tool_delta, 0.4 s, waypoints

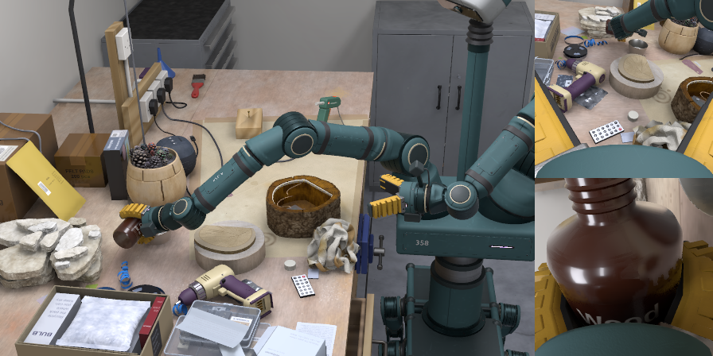R -414 1129 1746, -85 38 36, 38 92 -7, 58. L 204 918 1509, -94 9 33, 33 0 94, 87. Camera 2120, -2 50 87, 100 4 0

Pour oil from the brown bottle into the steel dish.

R499497499502488530490 L500500500500500500501
